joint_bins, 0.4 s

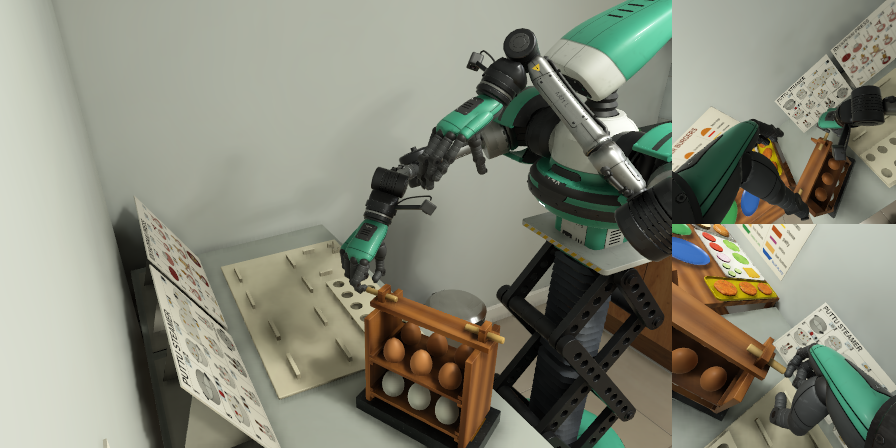R joints 70 18 -62 83 51 -71 24, 578 28 248, 0 2 -100, 85 53 1, 13, tips 18 27 107, 17 67 108, 6 44 74, -9 41 66, -22 39 60. L joints 97 37 -51 107 69 -113 56, 457 125 512, 0 0 -100, -100 0 0, 96, tips 15 12 123, 21 -106 124, 4 -106 125, -13 -107 122, -28 -104 102. Torso joints 329. Base. Camera 911 834 829, -28 -85 -44, -94 34 -4

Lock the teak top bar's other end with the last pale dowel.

128 126 128 129 127 127 130 36 128 128 128 128 128 128 128 128 128 128 128 128 128 128 128 128 128 128 128 128 128 128 255 128 128 128 128 128 128 128 128 128 128 128 128 128 128 128 128 128 128 128
